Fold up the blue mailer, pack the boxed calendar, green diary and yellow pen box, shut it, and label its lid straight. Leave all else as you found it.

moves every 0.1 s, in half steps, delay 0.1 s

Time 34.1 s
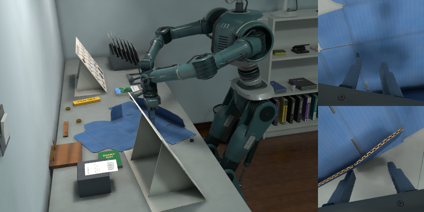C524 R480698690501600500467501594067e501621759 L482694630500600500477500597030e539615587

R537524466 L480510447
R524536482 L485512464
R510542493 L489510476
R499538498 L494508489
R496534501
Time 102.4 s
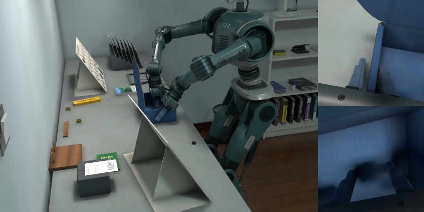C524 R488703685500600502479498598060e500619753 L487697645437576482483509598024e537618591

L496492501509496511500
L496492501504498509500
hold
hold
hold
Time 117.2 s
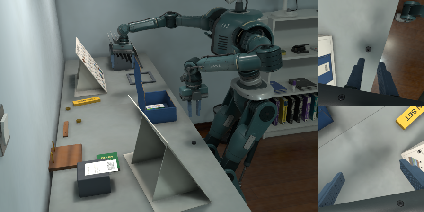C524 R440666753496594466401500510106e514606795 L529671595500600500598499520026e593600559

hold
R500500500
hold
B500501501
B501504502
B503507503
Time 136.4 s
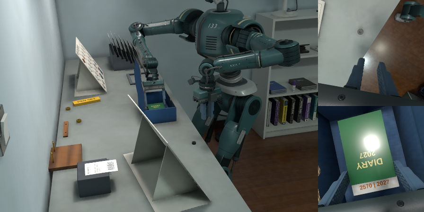C524 R487696680507593463402500481084e464615767 L542671589500600501587499550026e614601575

hold
hold
hold
hold
R500484500
R500466500
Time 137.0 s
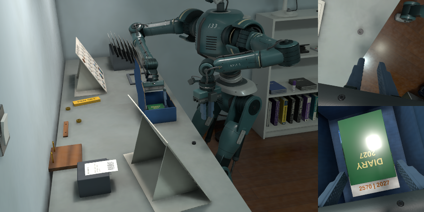C524 R487696681507593463402500481096e464615767 L542671589500600501587499550026e614601575

R508444501
R515428503
R521426517504502499500e502460516
R524436535510504500471e503460520
R515456559518506501500e510464530 Le500494500
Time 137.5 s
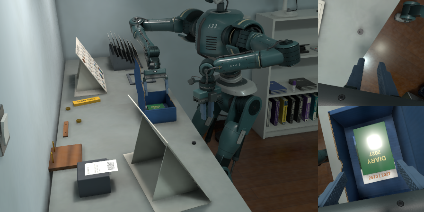C524 R490679683507594465402500482096e464607771 L542671589500600501587499550026e614601575

R498472580524510502500e516470543
R483482596531512501500e520476550
R475486605534512502500e525480556
R473488609537514502500e527484558
R471488610537514502500e529490548
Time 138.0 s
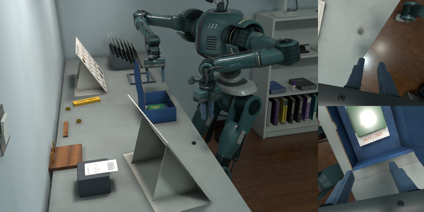C524 R487672708502599490400501493067e469600783 L542671589500600501587500550026e614600575

R464488601534516502500 Le504506499
R452490589528520501500
R435492570520528500500
R419496552513534500500
R407500536506536501500
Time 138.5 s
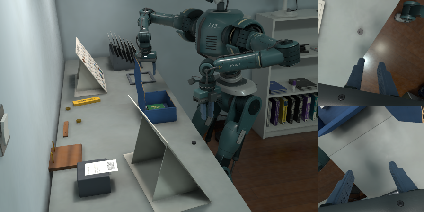C524 R474669731503599514401501514067e477599797 L542671589500600501586500550026e614601575

R401502525500540503500
R398504515496540505500
R397508503493540508500e489494486
R394510493489542511500
R392512487485542514500
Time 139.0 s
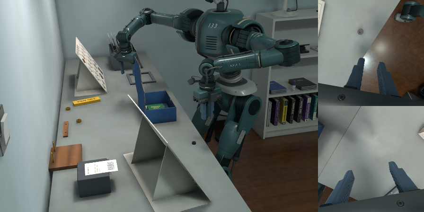C524 R447670735504599510413498550067e478599797 L542671589500600500587500550026e614601575

R392514484487542515500
R392512484487542515500
R391512483485542517500e475500461
R392512484485542517500
R396512486487540515500
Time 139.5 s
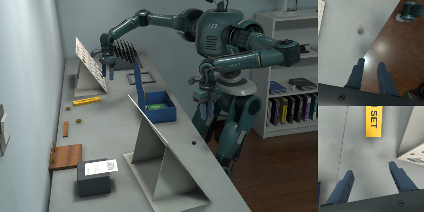C524 R418673731492600498440497580067e472600789 L542671589500600500587500550026e614601575

R406512489488536514500
R430508491490526510500
R454506492493516508500
R476504495496508505500
R493502498500504503500
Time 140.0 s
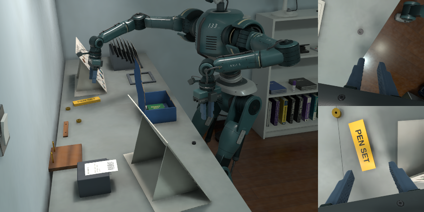C524 R398676729481598492462500593067e467603778 L542671589500600501587500550026e614601575

R500500500
hold
R500502500
R499512496500498500500
R497526490500496500500
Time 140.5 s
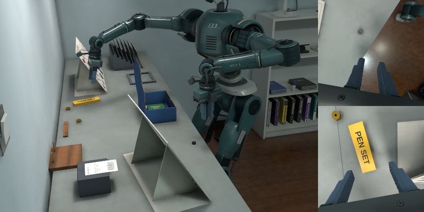C524 R398676729481598493463500593067e466603778 L542671589500600501587500550026e614601575

R495548484500494500500
R494566479500494500500e490522467
R494576479500494500500
R495576484
R497566492
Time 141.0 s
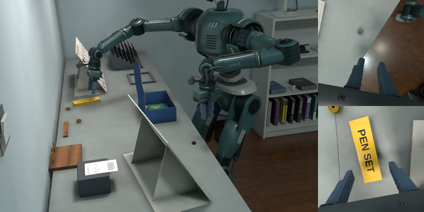C524 R397692724482598491458500591067e464609771 L542671589500600501587499550026e614600574

R499550498
R500532500
R500516500
hold
hold
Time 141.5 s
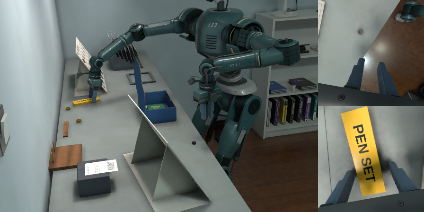C524 R397702723481598491458500591067e464616766 L542671589500600501587499550026e614600574

R500500500501498502466
hold
R500500500500500500500
hold
hold
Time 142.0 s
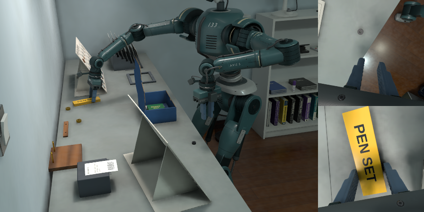C524 R397702723481598491458500591045e464616766 L542671589500600501587500550026e614600574

hold
R501500502500500500490
R501488502500500500490
R500474500500500500490
R499448498
R502428499
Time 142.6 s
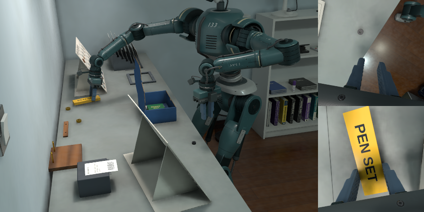C524 R397700723481598491458500591043e464615767 L542671589500600501587499550026e614600574

R506414498500498500500e500452523
R510408497500496500500
R525410496499490498500
R542416493499482498500
R560428489502476499500
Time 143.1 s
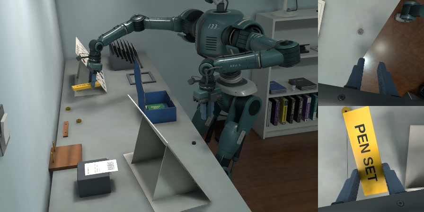C524 R400677723481598490454500589043e465603775 L542671589500600501587500550026e614601575

R571432488502472499500
R576434487500468500500e524474545
R577434486500468500500e524478542
R580436486500468500500e522484536
R580436486500468497500e522486531
